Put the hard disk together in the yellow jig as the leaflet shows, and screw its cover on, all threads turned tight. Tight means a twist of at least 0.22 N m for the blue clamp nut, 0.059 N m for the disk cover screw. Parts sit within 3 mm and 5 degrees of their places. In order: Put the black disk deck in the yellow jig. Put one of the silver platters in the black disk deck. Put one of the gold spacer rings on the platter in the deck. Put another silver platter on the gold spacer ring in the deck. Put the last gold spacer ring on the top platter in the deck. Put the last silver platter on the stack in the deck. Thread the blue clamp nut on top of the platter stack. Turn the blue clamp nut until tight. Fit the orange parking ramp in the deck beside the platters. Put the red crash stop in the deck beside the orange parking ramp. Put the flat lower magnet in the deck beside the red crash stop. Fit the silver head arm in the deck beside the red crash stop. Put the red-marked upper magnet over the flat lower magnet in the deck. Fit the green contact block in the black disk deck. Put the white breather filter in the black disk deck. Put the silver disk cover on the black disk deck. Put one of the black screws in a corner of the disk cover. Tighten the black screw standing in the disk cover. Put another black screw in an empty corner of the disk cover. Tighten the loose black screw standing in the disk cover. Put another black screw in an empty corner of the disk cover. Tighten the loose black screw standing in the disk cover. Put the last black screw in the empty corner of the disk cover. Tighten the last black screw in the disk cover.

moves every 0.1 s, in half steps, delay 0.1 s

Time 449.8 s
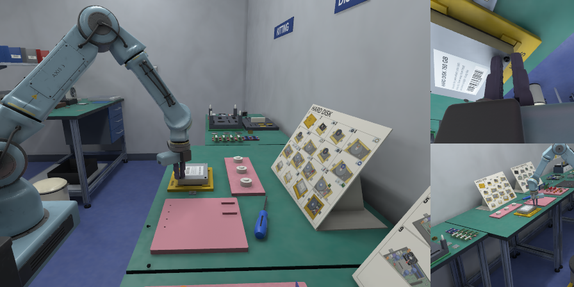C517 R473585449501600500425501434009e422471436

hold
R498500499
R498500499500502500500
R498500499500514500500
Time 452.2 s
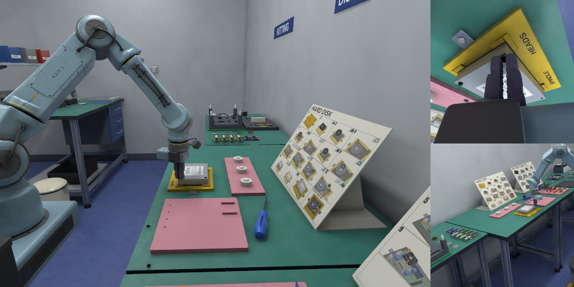C517 R473585447502600500407502538005e415475447

hold
R503502497500500500510
R506502496500500500508
R505500498
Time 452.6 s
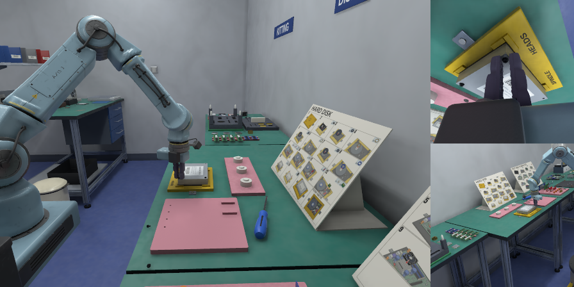C517 R473585447502600500408501538009e416475447

hold
hold
R500488500
R497476497500502500508
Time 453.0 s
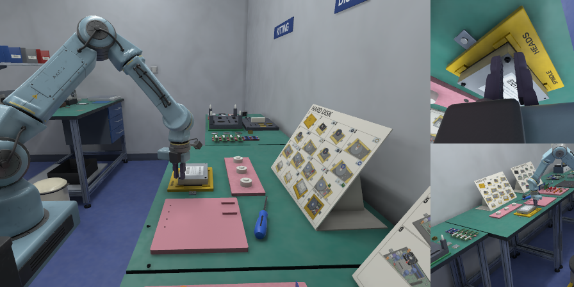C517 R474585447501600500408501538014e416476447

R492472474500508500500
R483474449500514500500
R475472419500524500500
R468470400500530500500
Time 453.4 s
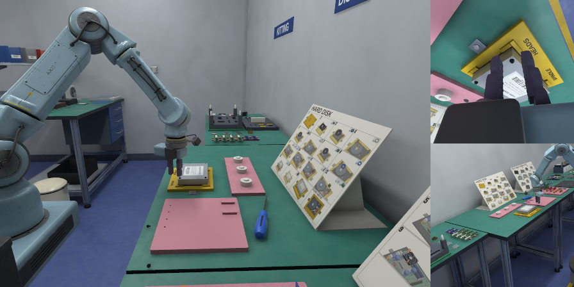C517 R471579439502600500411501545022e413471443

R464478390500534500500
R464490390500534500500e500468445
R463504387500534500500e514476445
R466516386500534500500e527488451
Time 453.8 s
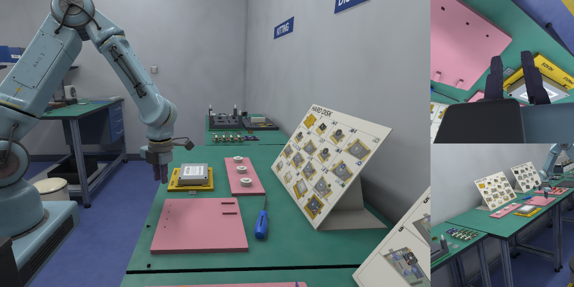C517 R464575415502600500425501566022e411463432

R468528396499532502500e538498454
R470536405499528502500
R474544425500520500500
R482548448500510500500
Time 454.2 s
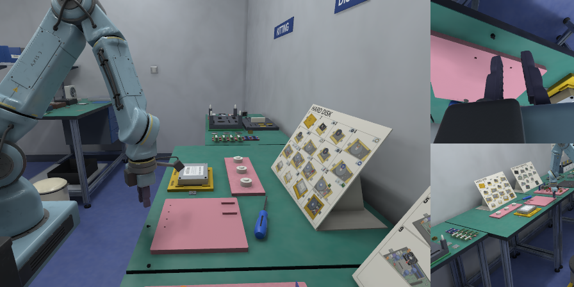C517 R457582393501600500442501581022e420462421

R489544466500504500500
R494536480
R496520489
hold
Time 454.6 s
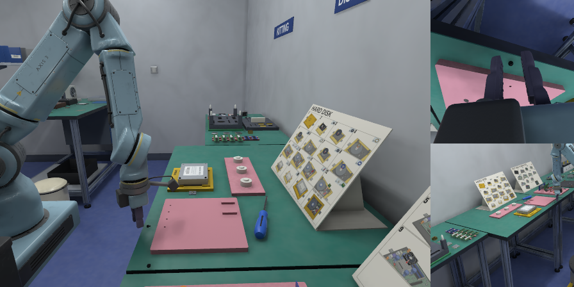C517 R455591386501600500444501583022e430466413

hold
hold
hold
R506480507
R508460512500496500500
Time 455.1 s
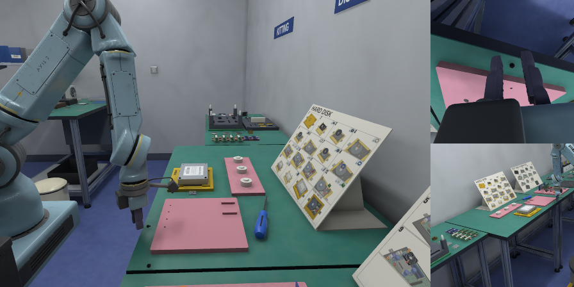C517 R455591386501600500444501583022e431466412

R507454514498484499500
R509460510498472499500
R507474510500456500500
R506488507500444500500
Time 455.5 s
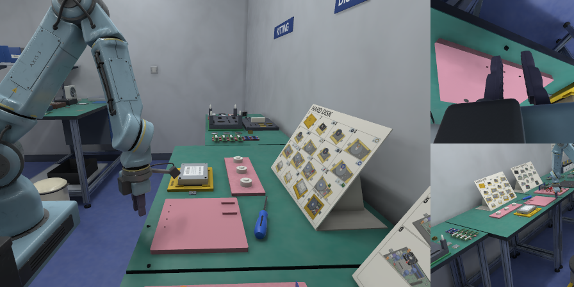C517 R456582389502600499435502576022e422461416

R505496504500436500500
R503498503500434500500
R503498503498434499500
R503496503498434499500
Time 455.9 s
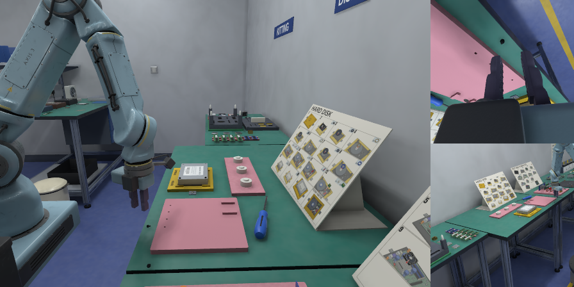C517 R457580390502600500408502539022e421459411

R503496503500434500500
R503498503499436502500
R503498503500436500500
R505498504500434500500e499494473
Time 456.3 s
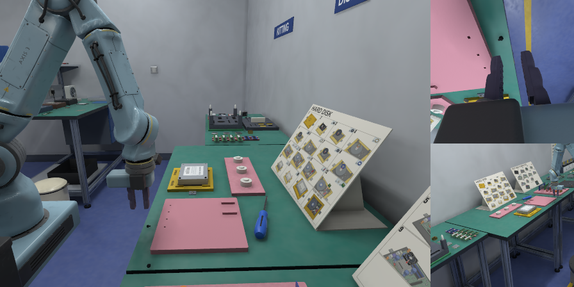C517 R458580391501600500400501490022e420458407

R504498502500434500500
R503498503498434499500
R502498505498434499500
R502500505500436500500
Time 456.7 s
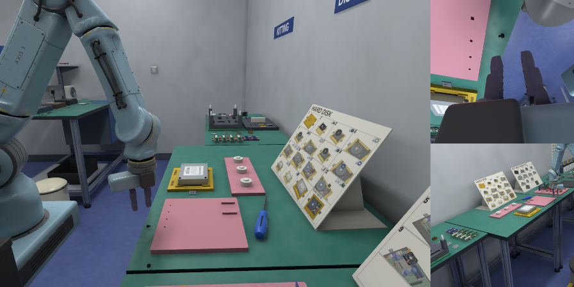C517 R459579391501600500418501443022e420457402

R503502503500436500500
R503502503500434500500
R505502504500434500500
R505502504500434500500
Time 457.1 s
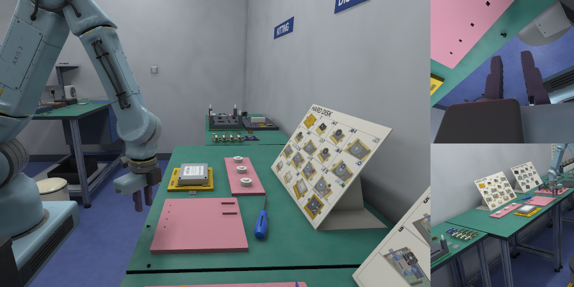C517 R459580392501600500455500411022e420456398

R503502503500434500500
R503502503498436499500
R503502503498436499500
R504502506500434500500
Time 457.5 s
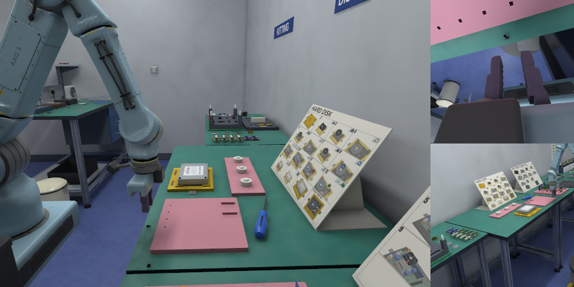C517 R460580393501600500503500400022e421457395

R505504504499436502500
R505508504499440502500
R505518509500452500500
R508528512500468500500
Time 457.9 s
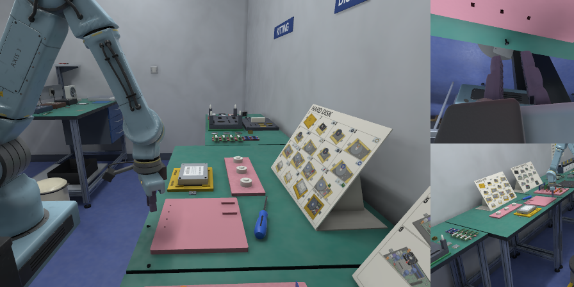C517 R461581394500600499550499413022e423457392

R509534515500484500500
R508534512500494500500
R504522506
hold
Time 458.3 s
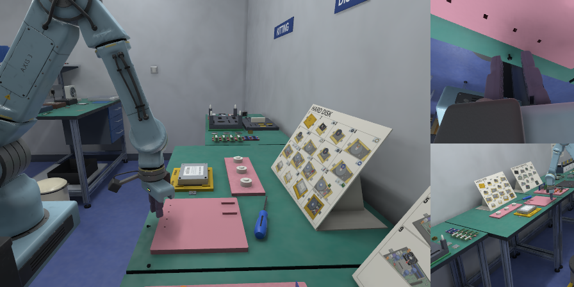C517 R462588397500600499563499422022e430462393

R500500500
hold
R498500499501500498492
R493502492
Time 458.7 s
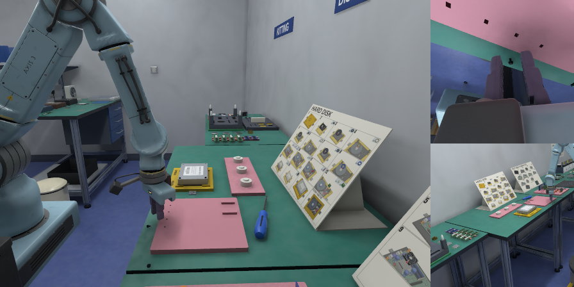C517 R463589397500600499563499422022e431462393

R483504484500502500500
R477504479
R477506479500504500500
R481508483
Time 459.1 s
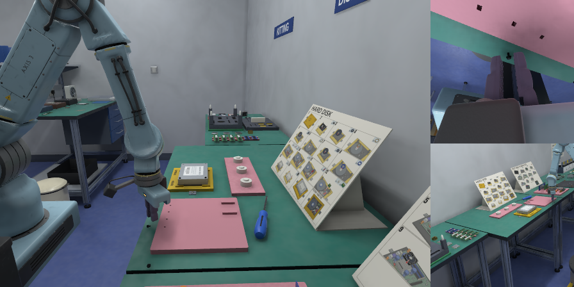C517 R459590394500600499562499422014e431462392

R489510491
hold
hold
hold
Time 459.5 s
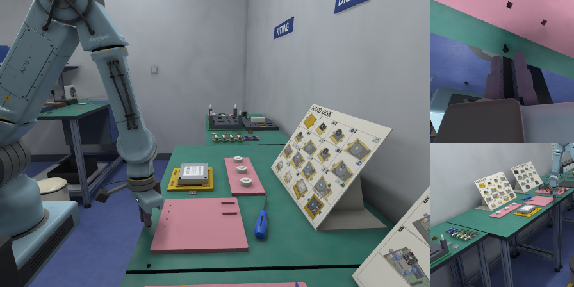C517 R457591392500600499561499421014e431462390

R500502500
R498506499
R498510499
R500512500
R500512500
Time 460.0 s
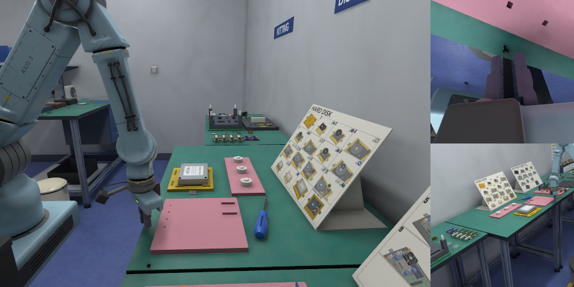C517 R456592392500600499561499421014e432463390

R500512500
R500510500
R500506500
hold
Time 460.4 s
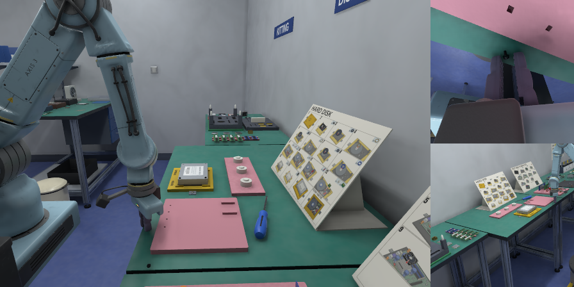C517 R456595392500600499561499421014e435465391

hold
R503500499500500500496
R503500497502500501486
hold
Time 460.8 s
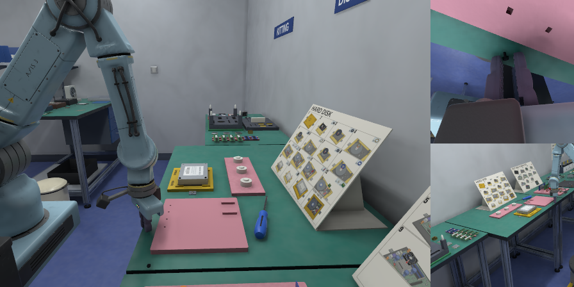C517 R457595392500600499561499421014e435465391

R501500498500500500500
hold
hold
hold
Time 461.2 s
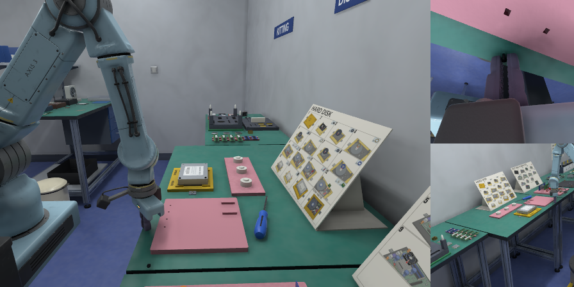C517 R457595391500600500561500421006e435465390

hold
hold
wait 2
R500486500
R499468502
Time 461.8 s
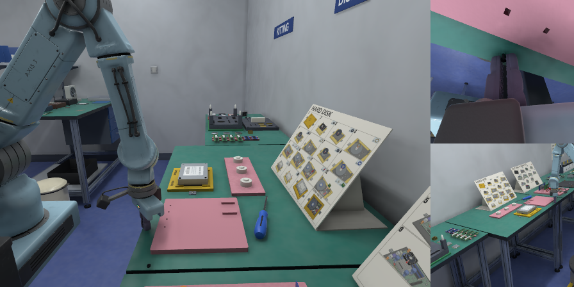C517 R457595391500600500561500421005e435465390

R501458507
R507454518496496498500
R514452537490488498500e457474538
R520454553483480494500e459480558
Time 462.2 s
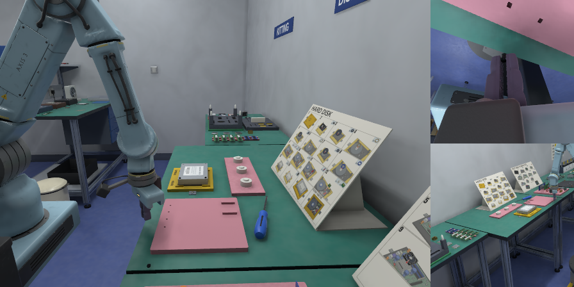C517 R458587393501600499562499421005e427460391

R529466563475474491500e470492576
R530478570471468491500e482502580
R532484576468464492500e493512576
R535484584463462494500e497520580
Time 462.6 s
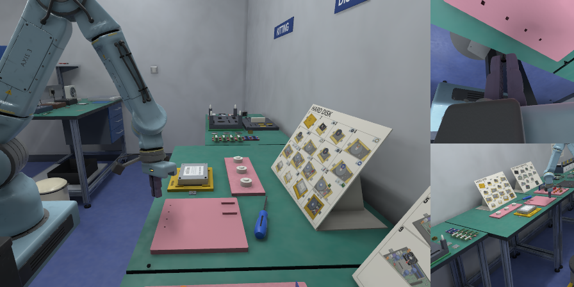C517 R462579405506599486573486433005e420457405

R540482592459458495500
R544482598453456497500
R543486600451458502500
R542492602449460506500
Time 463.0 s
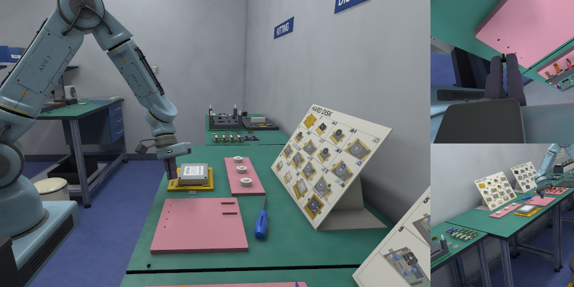C517 R471575426520589459589466470005e419463424

R543500600448462508500
R542508602445462510500
R542516602444466512500
R542516602444470517500
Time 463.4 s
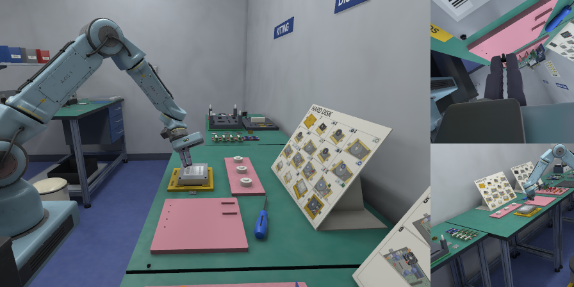C517 R479574446530572437594465505005e421479447

R542516598446474518500
R540518588451478517500
R534522576455484517500
R527524558467490514500
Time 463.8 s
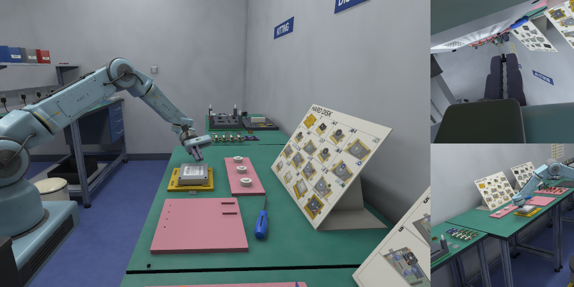C517 R488577471540544419592487538005e420505468

R520524539479494508500
R512516518489496504500
hold
hold
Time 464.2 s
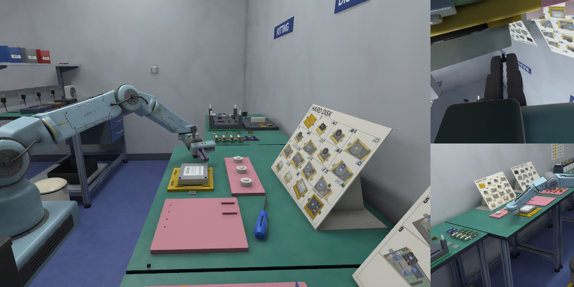C517 R492581481542531415590500544005e420524474

hold
hold
hold
R502504501
R503506503501498498500
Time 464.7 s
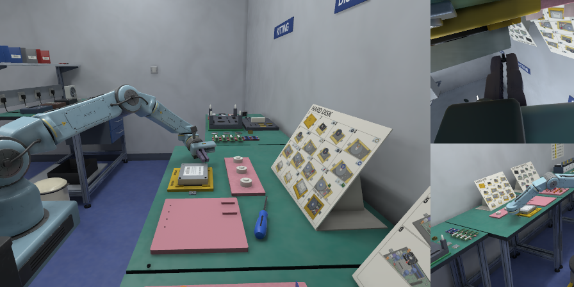C517 R492581480542531415590500545005e421524474

hold
hold
hold
R500502500
R498504499
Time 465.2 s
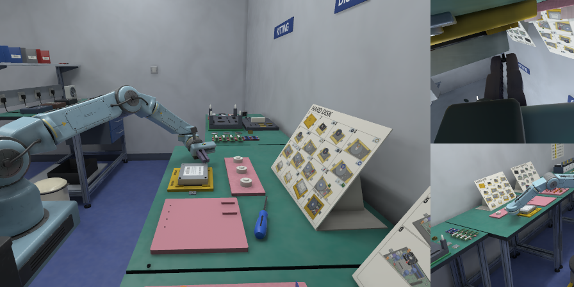C517 R493582481543531415589499545005e421524475

R498506499
R500506500
R500506500
R500506500
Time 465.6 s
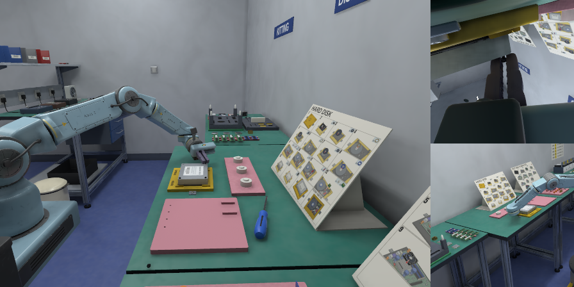C517 R492583481543531415589499545006e421525475

R500500500
hold
hold
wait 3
R500500500500500500510
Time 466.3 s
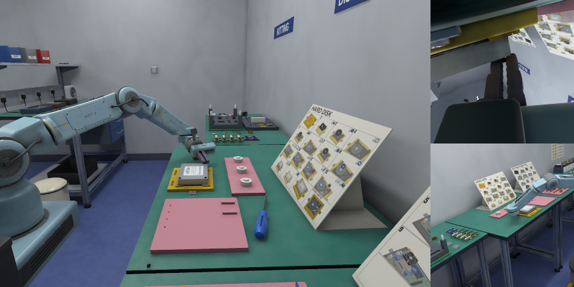C517 R493583481543531415589499545005e421525475

R498500499500500500507
R498500499500500500509
R498500499
R498498499
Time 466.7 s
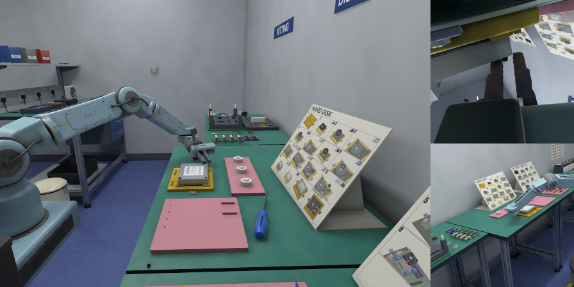C517 R492583481543531415589499545016e421525475

R498494499
R500490500504498502500
R498488504516484509500
R496490505529468518500
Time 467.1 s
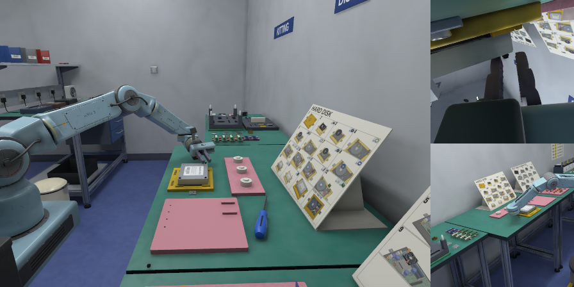C517 R492582481543532416589499546016e420523474

R496496505540458529500
R499502502544454535500
R500502500543452541500
R499500502542446549500
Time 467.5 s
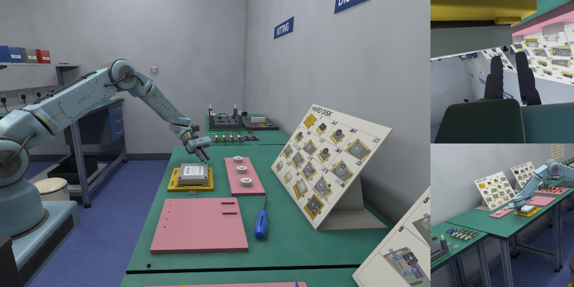C517 R492581481555560442573501569016e422499463

R502500501537444554500
R504502500531448553500
R504502500524452550500
R504500500519454550500
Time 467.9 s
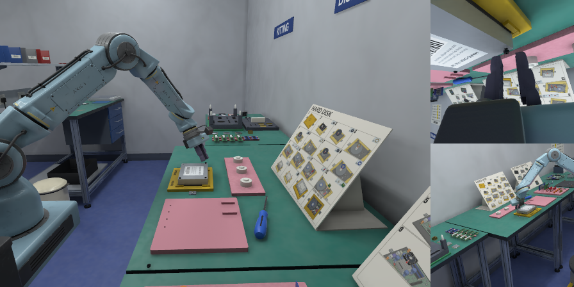C517 R492582481540590481540502592016e433484441

R505498498515456550500
R504500500509464543500
R503502499503474532500
R501502498501486518500
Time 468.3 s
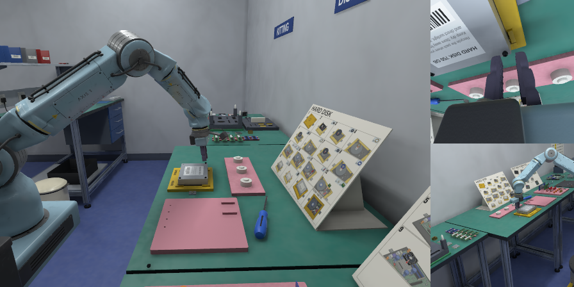C517 R492582481510600499509500600016e448488425

R501502498500494509500
hold
hold
R503510497500502500500
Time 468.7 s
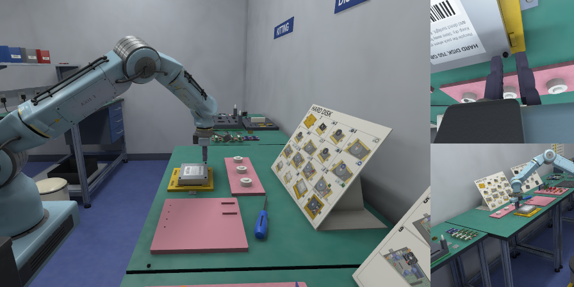C517 R492582481501600499502501600016e451491423

R504516495500504500500
R502514495499504502500
R501510498499504502500
R500508500500504500500
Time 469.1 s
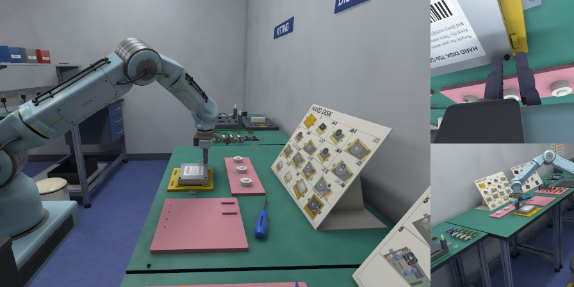C517 R493585480500600499504501600016e452492423

R500506500
R500504500
R500504500
hold
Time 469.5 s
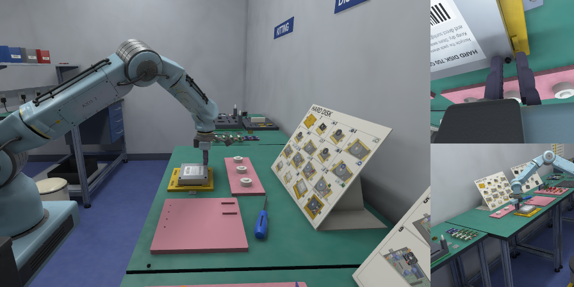C517 R493586480500600499505501600016e452493423

hold
R498500504500500500495
R499498506500500500484
hold
hold
